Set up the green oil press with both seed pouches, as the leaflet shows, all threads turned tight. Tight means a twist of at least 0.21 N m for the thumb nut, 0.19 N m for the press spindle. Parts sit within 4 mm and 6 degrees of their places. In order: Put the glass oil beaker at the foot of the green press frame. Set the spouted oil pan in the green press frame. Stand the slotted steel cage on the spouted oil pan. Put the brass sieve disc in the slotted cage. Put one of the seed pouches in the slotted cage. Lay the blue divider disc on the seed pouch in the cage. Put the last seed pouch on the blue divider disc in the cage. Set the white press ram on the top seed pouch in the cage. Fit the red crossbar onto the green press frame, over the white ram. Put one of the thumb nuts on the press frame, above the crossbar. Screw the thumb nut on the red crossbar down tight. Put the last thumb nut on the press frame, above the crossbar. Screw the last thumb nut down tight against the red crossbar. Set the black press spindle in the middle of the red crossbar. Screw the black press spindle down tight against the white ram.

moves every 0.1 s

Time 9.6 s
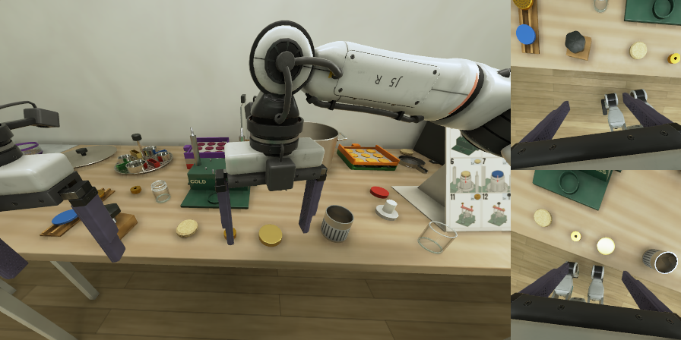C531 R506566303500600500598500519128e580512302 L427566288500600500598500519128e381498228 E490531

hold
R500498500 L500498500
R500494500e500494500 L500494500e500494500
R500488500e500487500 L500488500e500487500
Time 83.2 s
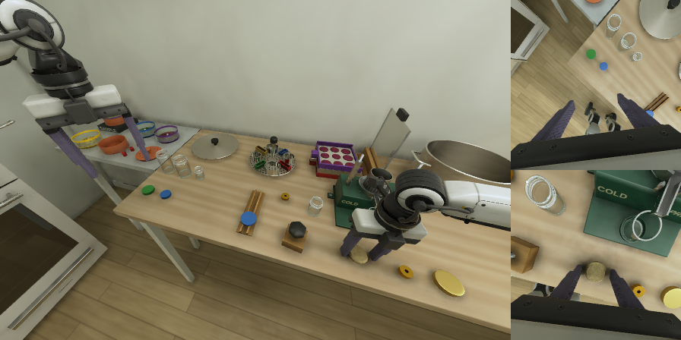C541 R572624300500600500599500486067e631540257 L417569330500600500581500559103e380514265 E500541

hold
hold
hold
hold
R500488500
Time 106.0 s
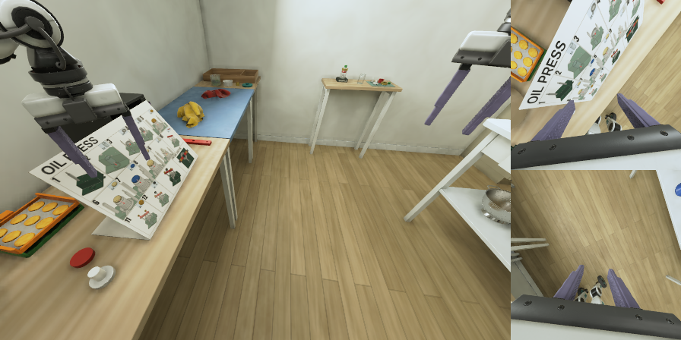C541 R613548343500600500574500433057e614510274 L417568330500600500581500559103e380514265 E500541

B564500500
B562500500
B559500500
B555500500
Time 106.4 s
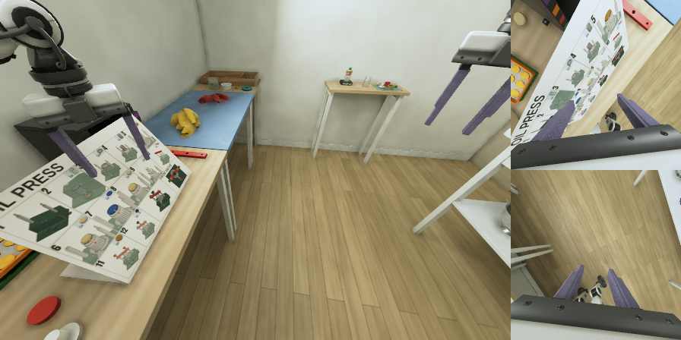C541 R613548343500600500574500433057e614510274 L417568330500600500581500559103e381514265 E500541

B550500500
B545500500
B540500500
B535500500
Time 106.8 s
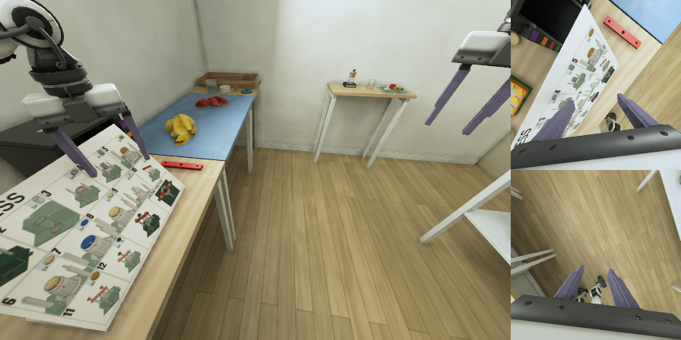C541 R613548343500600500574500433057e614510274 L417568330500600500581500559103e381514265 E500541

B530500500
B524500500
B518500500
B511500500
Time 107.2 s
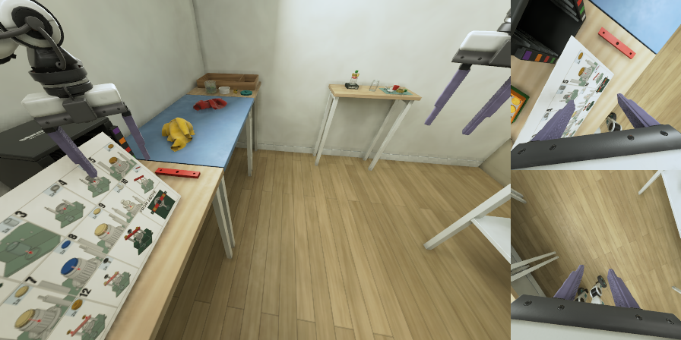C542 R613548343500600500574500433057e614510273 L417568330500600500581500559103e381514265 E500541

B505500500
hold
hold
hold
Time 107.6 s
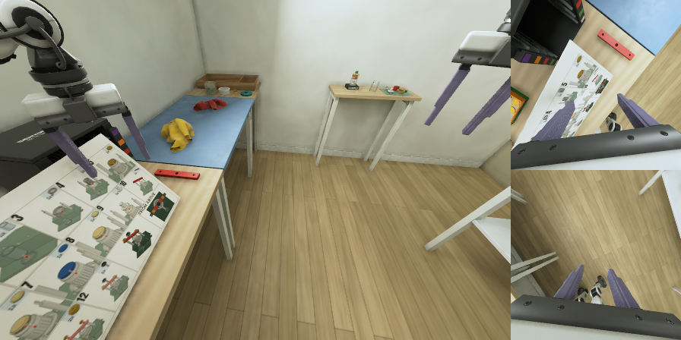C541 R613548343500600500574500433057e614510274 L417568330500600500581500559103e381514266 E500541

hold
L498491500500499500465
L496482499500497500500
L494480498499492499500
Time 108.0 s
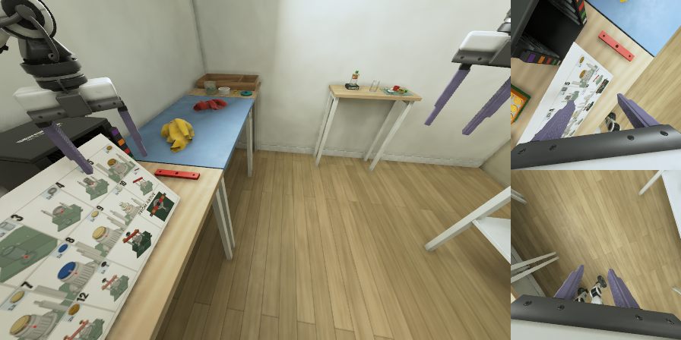C541 R613548343500600500574500433057e614510274 L416565330500600500580500560103e381513265 E500541

L492482498499488499500
L487484498499485499500
L483485496498483499500
L481487495498482499500
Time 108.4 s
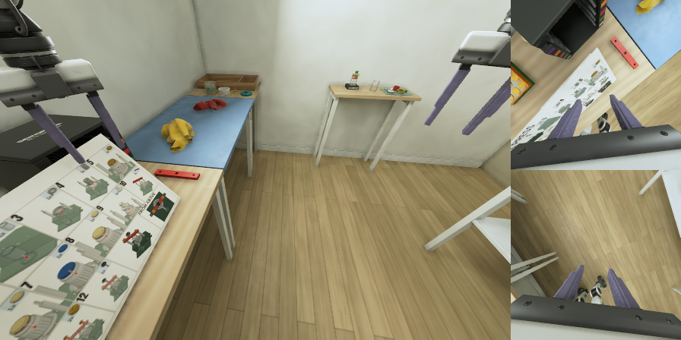C541 R613548343500600500574500433057e614510274 L410557328502600498565500576068e380511264 E500541

L480490496499482499500
L479492496499482498500
L478493496499482498500
L478494496499482499500
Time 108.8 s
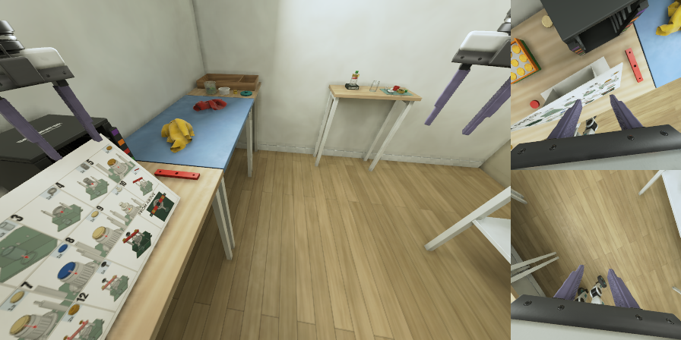C541 R613548343500600500574500433057e614510274 L401553326506600498541500591068e378512260 E500541

L477495495499482499500e495499490
L477496495500482499500
L478497496500482498500
L477499496500482498500
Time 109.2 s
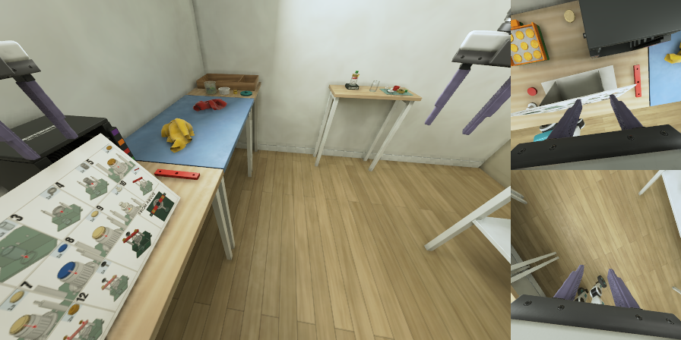C541 R613548343500600500574500433057e614510274 L391551324509600499514500599068e376512256 E500541

L477499497500482499500
L477500496500483499500
L477501496500483498500
L477502496500482498500
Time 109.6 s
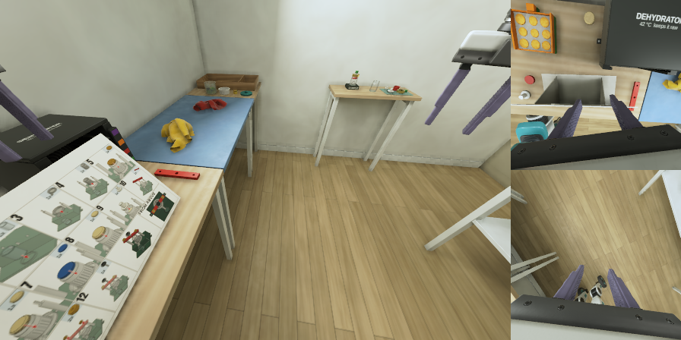C541 R613548343500600500574500433057e614510274 L382551323511599501490500600068e373514252 E500541

L477503496500482498500
L477504496500482499500
L477504497501482499500
L477505497501482499500
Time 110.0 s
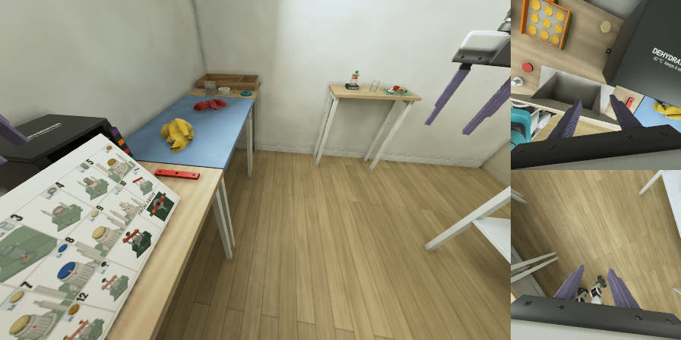C541 R613548343500600500574500433057e614510274 L372552321513599505463500593068e371517249 E500541

L478506497501483498500
L478507497501483498500
L478508497501482499500
L478509497501482499500
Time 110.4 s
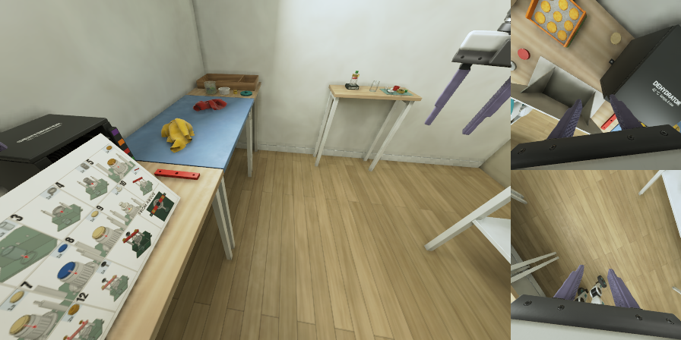C541 R613548343500600500574500433057e614510274 L362555319514598510439501579068e369520245 E500541

L478509497502482499500e495504489
L478510497502482499500
L479510497501482499500
L479512497501482499500
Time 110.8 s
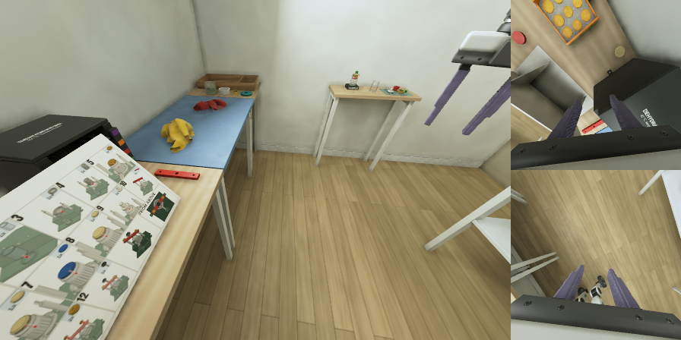C541 R613548343500600500574500433057e614510274 L351560318512598517417501556068e367523241 E500541

L479512497502483500500
L479512497502483500500
L479513497502482499500
L479514498502482500500
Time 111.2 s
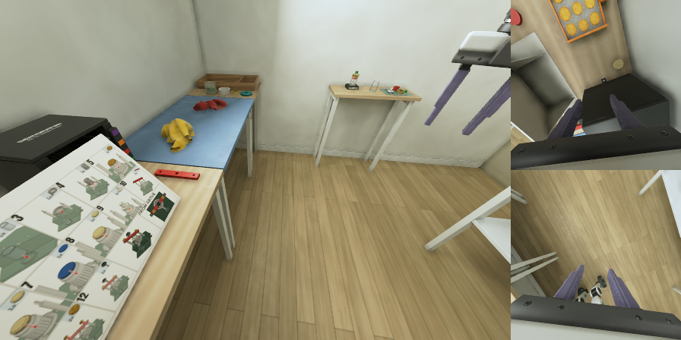C541 R613548343500600500574500433057e614510274 L342566316508597522405500532068e365527237 E500541

L480514499502482500500
L481515499502482500500
L481516499502482500500
L481516500502482500500
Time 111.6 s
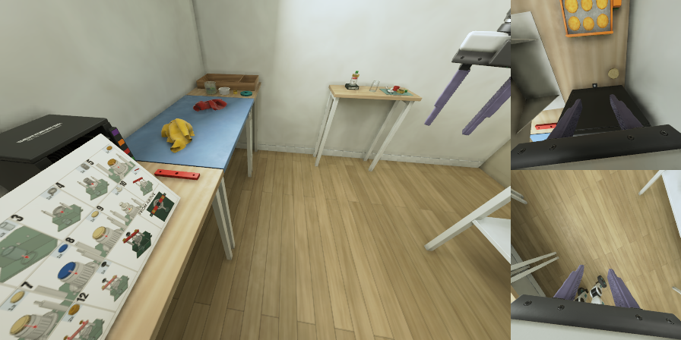C541 R613548343500600500574500433057e614510274 L333573316501597526400500505068e364530234 E500541

L482517500502482500500
L483518501502483500500
L484519501502483501500
L485519501502482501500
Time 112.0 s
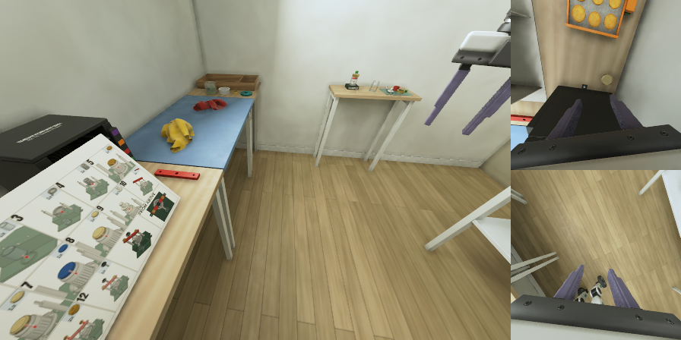C541 R613548343500600500574500433057e614510274 L325581316494596528403500477068e364533232 E500541

L485519502502482501500
L486520503502482501500
L487521503502482501500
L488521503502482501500
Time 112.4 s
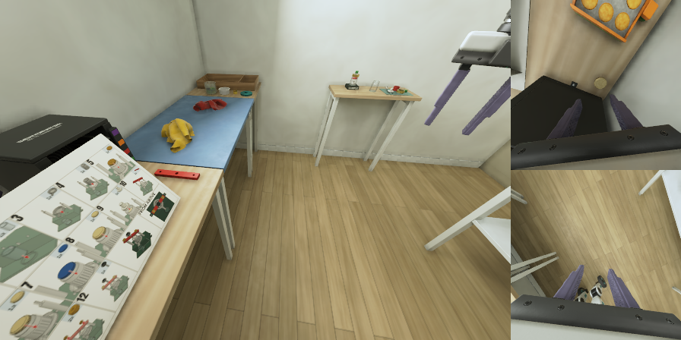C541 R613548343500600500574500433057e614510274 L319590317485595528413500451068e364535232 E500541

L490521504502483501500
L492519504501486501500
L493516504501488501500
L493519504501493501500
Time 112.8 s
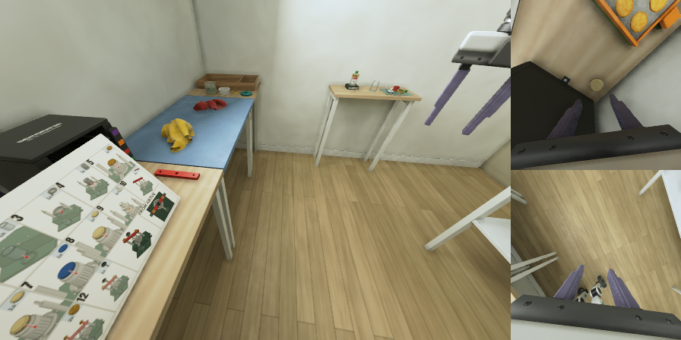C541 R613548343500600500574500433057e614510274 L315598318477594525426500433068e364535234 E500541

L493523505
L494521505
L496515505
L498508502
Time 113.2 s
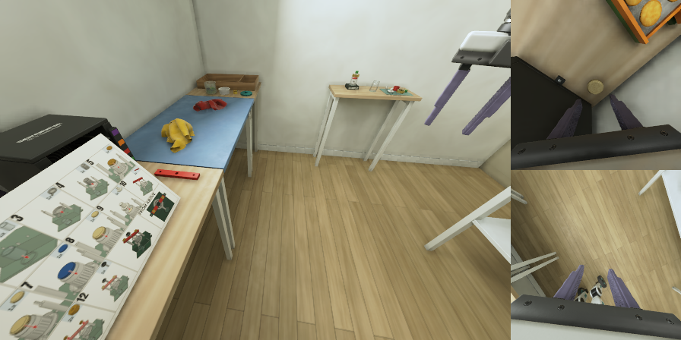C541 R613548343500600500574500433057e614510274 L313607320477594525427500431068e365535238 E500541

hold
hold
hold
hold
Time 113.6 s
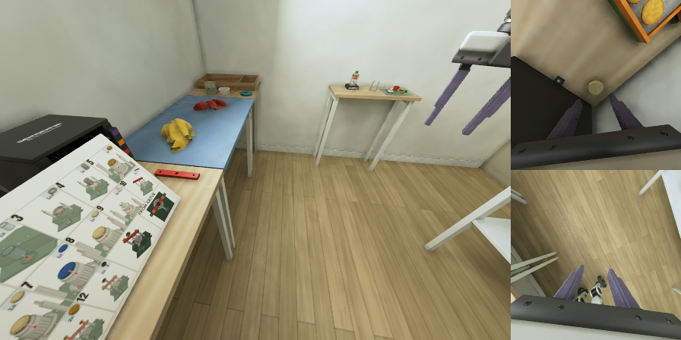C541 R613548343500600500574500433057e614510274 L313608320476594525427500431068e365535238 E500541

L499509501
L498519501
L498523500
L499521500
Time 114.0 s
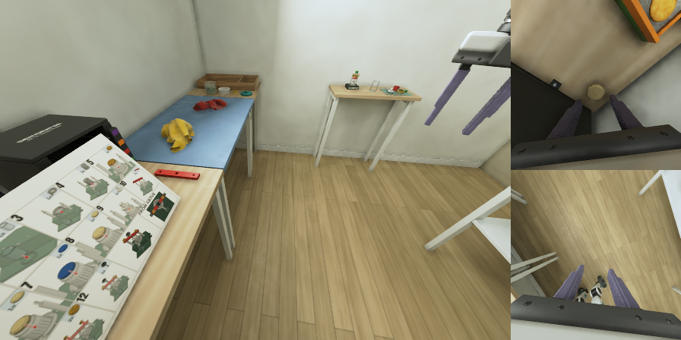C541 R613548343500600500574500433057e614510274 L312615321476594525427500431068e365536240 E500541

L499518500
L500515500
L500512500
L500509500
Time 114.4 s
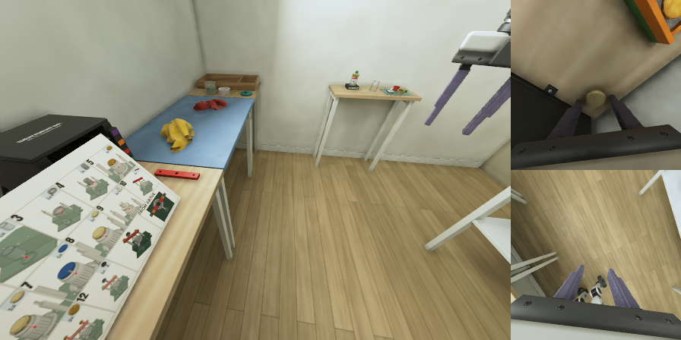C541 R613548343500600500574500433057e614510274 L312621321476594525427500431068e365537242 E500541

L500505499
hold
L500500500
L500500500500500500479
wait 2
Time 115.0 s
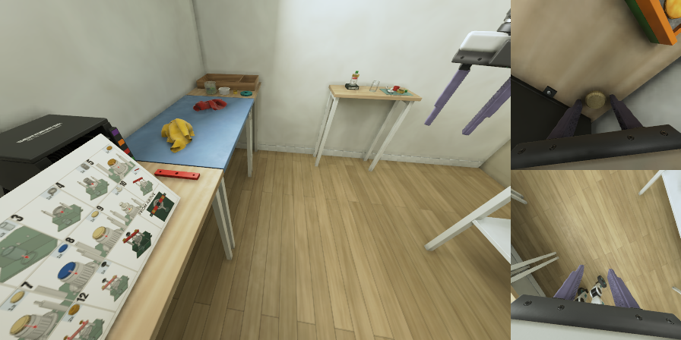C541 R613548343500600500574500433057e614510274 L312622321476594525427500432068e366538242 E500541

hold
hold
hold
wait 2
L500488500
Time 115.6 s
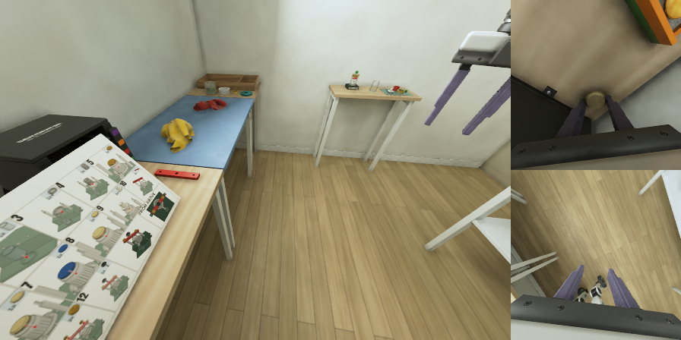C541 R613548343500600500574500433057e614510274 L312622321476594525427500432049e366538242 E500541

L500476500
L501468500500501500500
L503464499500503500500
L508466495500507500500
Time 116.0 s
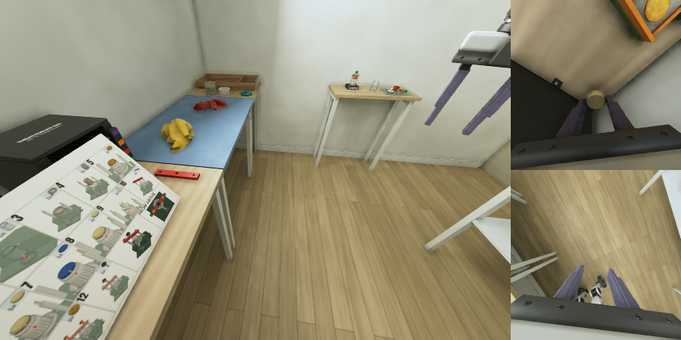C541 R613548343500600500574500433057e614510274 L312609320477594526426500433049e365536238 E500541

L514469492500512500500
L520468489500516500500
L525467486499518500500
L528468485499518499500
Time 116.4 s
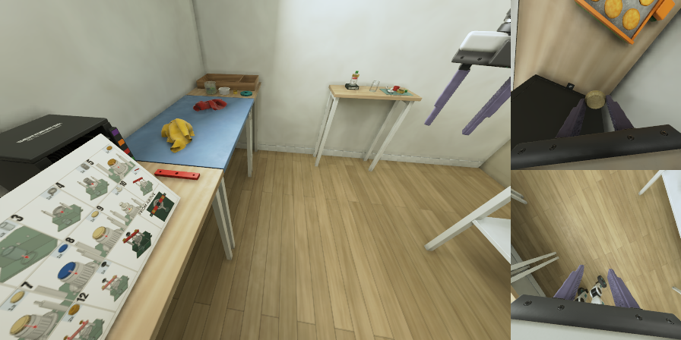C541 R613548343500600500574500433057e614510274 L321595316483594530413499451049e363538227 E500541

L529468486500519499500
L530468489500519500500
L530467494499518500500
L530466500499518499500
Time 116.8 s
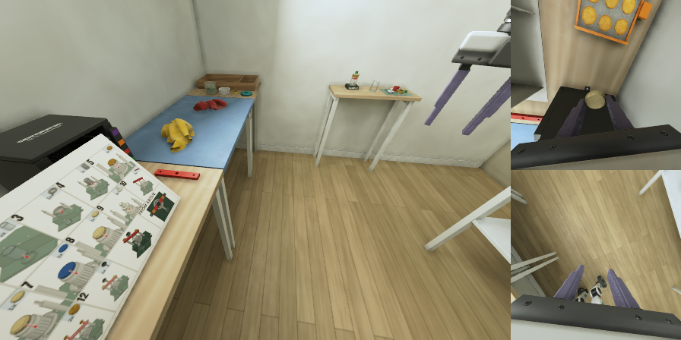C541 R613548343500600500574500433057e614510274 L334580311491594534403499477049e363540221 E500541

L531466505499519499500
L530467509499519499500
L529467513500519499500
L528467516500519500500
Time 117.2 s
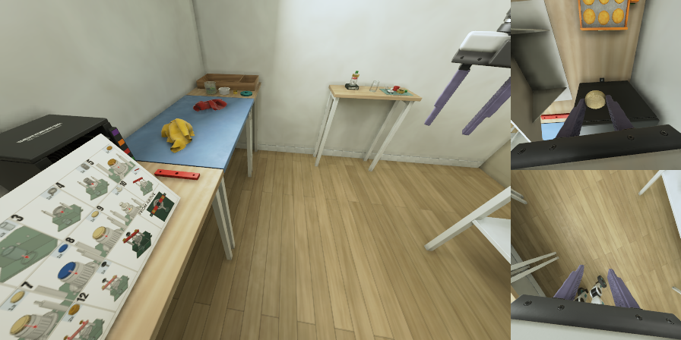C541 R613548343500600500574500433057e614510274 L347565315502594534400500506049e363535227 E500541

L526468518500518500500
L524471518500516500500e506477522
L521475517500514500500e506477522
L516478514500512500500
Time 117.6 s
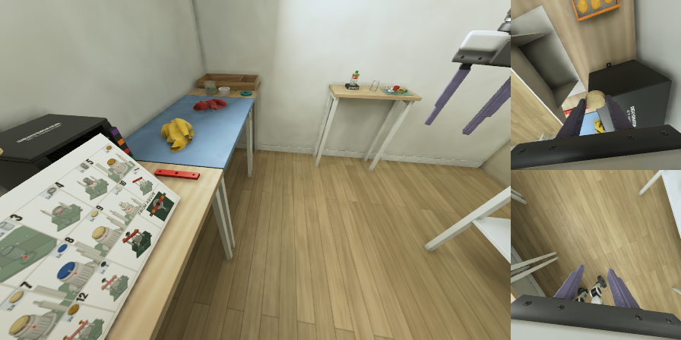C541 R613548343500600500574500433057e614510274 L356553321509594533404499529049e365526237 E500541

L513486510500510499500
L507492506
L502498502500501500500
L500500500
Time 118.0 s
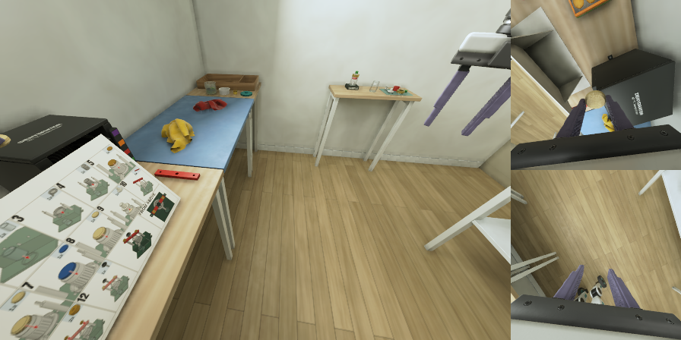C541 R613549343500600500574500433057e614511274 L361548325514594531408500540049e367523242 E500541

hold
hold
B500500504
B500500511
B500500519
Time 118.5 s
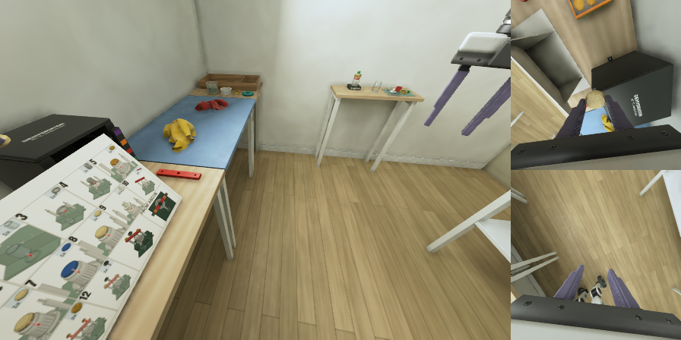C541 R613549343500600500574500433057e614511274 L361548325514594531408500540049e367523242 E500541

B500500527
R499500501 L499500499 B500500535
B500500542
L499500499 B500500548
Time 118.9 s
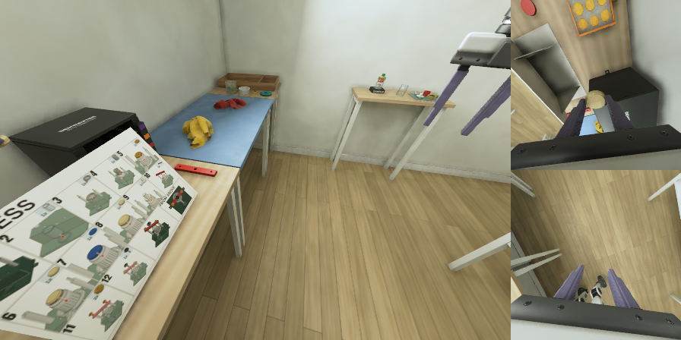C541 R613549343500600500574500433057e614510274 L360548325514594531408500540049e367523241 E500541

R499500500 B500500555
B500500561
B500500565
B500500569
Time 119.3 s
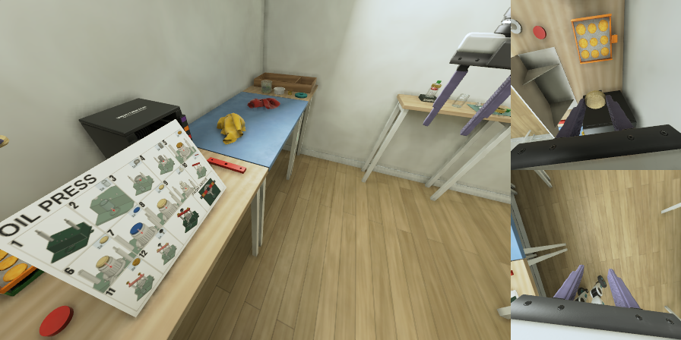C541 R612549343500600500574500433057e612511277 L360548325514594532408500540049e366524238 E500541

L500500499 B500500573
R499499500 L499500499 B500500577
B500500579
B500500581
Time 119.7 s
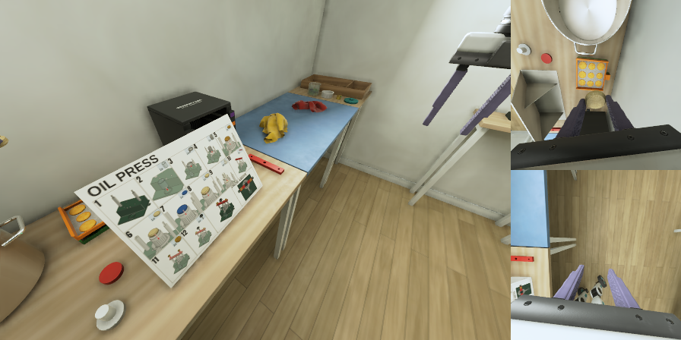C541 R612549343500600500574500433057e613510274 L360548325514594532408500540049e367524241 E500541

B500500581
B500500581
B500500580
B500500579
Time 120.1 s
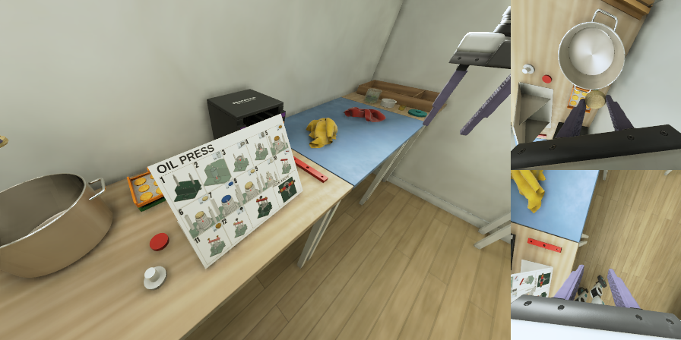C541 R612549343500600500574500433057e613510274 L360548325514594532408500540049e367524241 E500541

B500500577
B500500574
B500500569
B500500565
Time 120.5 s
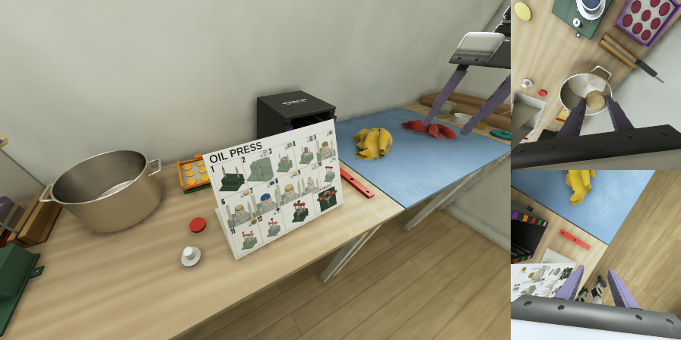C541 R612549343500600500574500433057e612510277 L360548325514594532408500540049e366524238 E500541

R501500500 L501500500 B500500560
B500500554
B500500548
L501500501 B500500541
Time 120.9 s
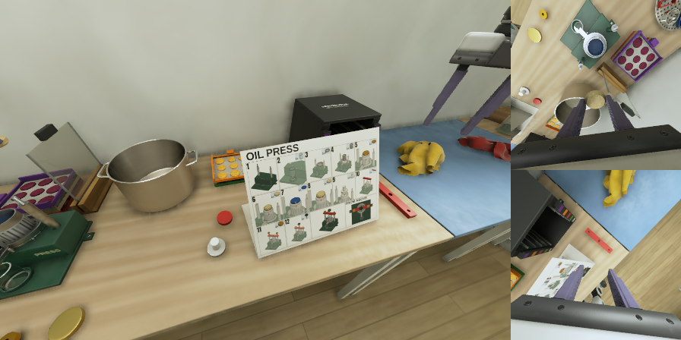C541 R612549343500600500574500433057e613510274 L360548325514594532408500540049e367524241 E500541

R501500500 B500500534
B500500526
R501501499 B500500519
B500500511
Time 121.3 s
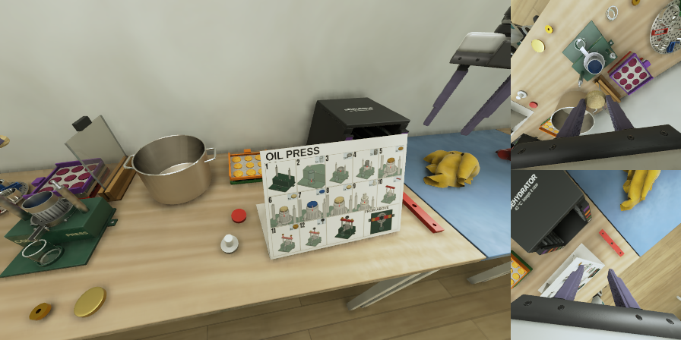C541 R613549343500600500574500433057e614510274 L360548325514594532408500540049e367524241 E500541

R501500499 L501499501
hold
hold
hold
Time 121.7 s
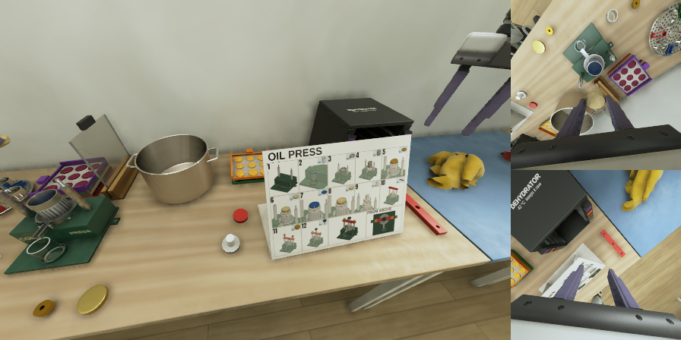C541 R613549343500600500574500433057e614511273 L361548325514594531408500540049e367523242 E500541

hold
L499507499500504500500
L499516498500509500500
L498523497500513500500
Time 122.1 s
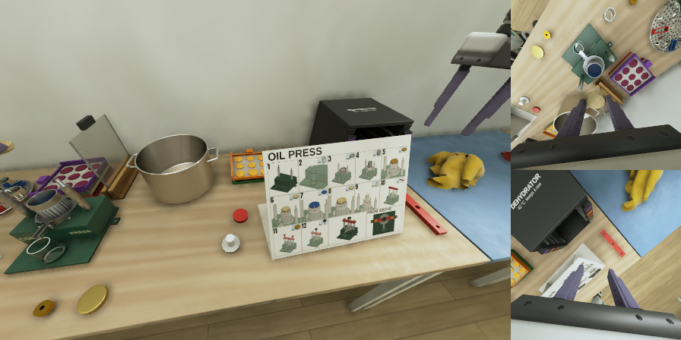C541 R613549343500600500574500433057e614511273 L360553325516594530412500548049e366525241 E500541

L498526497500515500500
L497529496500516500500
L498529496500516500500
L498529496500516500500
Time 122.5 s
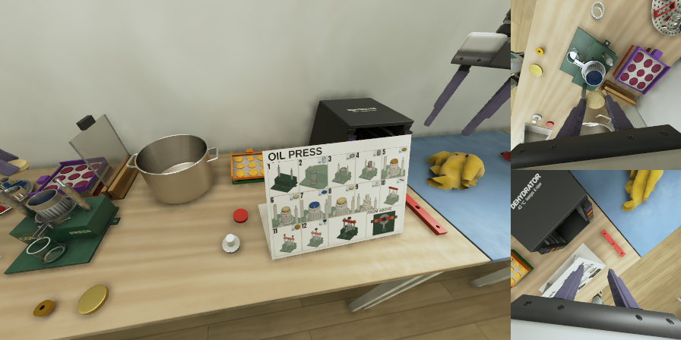C541 R613549343500600500574500433057e614511273 L359566323523594525427500568049e366529240 E500541

L498529497500516500500
L497527496500515500500
L498523496500513500500
L498518497500510500500
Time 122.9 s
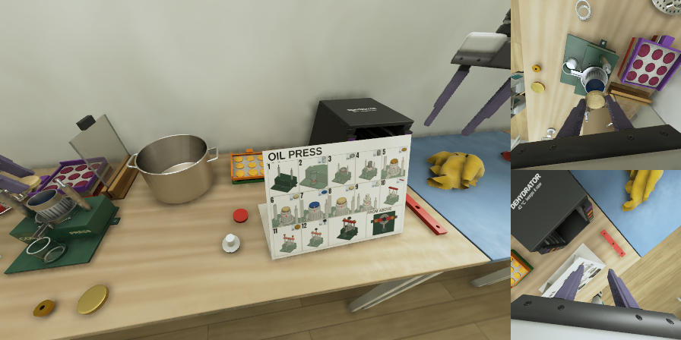C541 R613549343500600500574500433057e614511273 L358577322528594519443500582049e365531240 E500541

L499514498500508500500
L499507499
L499502500500501500500
hold
hold
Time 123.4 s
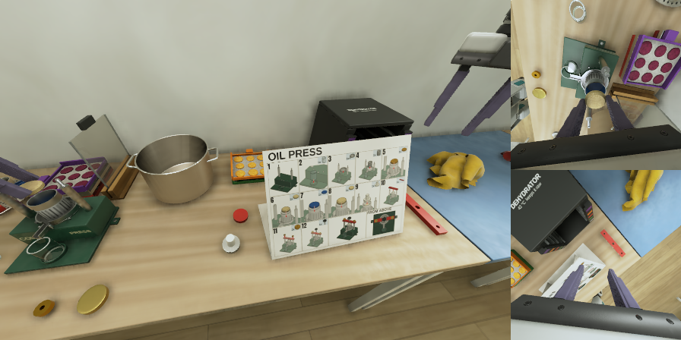C541 R613549343500600500574500433057e614511274 L358580321529594518447500585049e365532241 E500541

hold
L500505501
L500510501
L500513500
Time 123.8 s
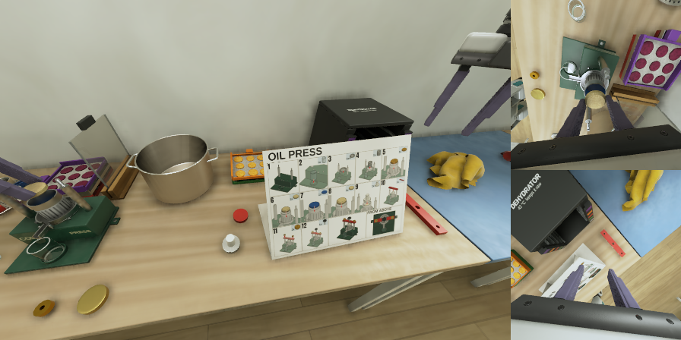C541 R613549343500600500574500433057e614511273 L358583322529594518447500585049e365532241 E500541

L500513500
L500510500
L500508500
L500507500
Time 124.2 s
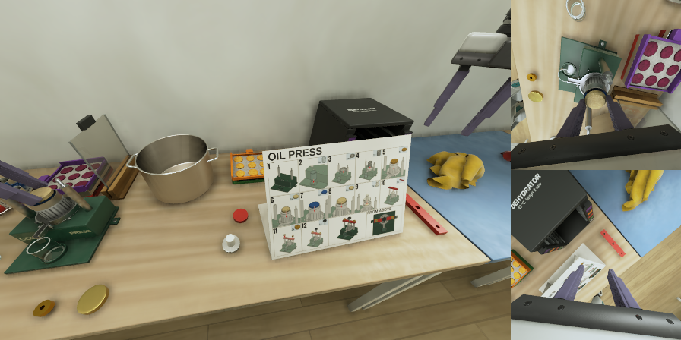C541 R613549343500600500574500433057e614511274 L358587321529594518447500585049e365533240 E500541

L500505500500500500508
L500502500
hold
hold
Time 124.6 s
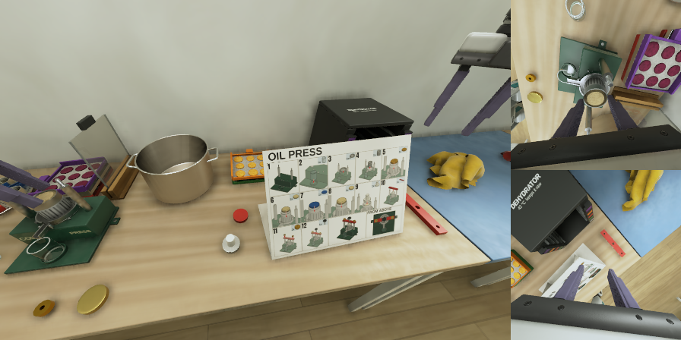C541 R613549343500600500574500433057e614511274 L358588322529594518447500585057e365533240 E500541

hold
hold
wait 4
L497490498
L496479497500501500489
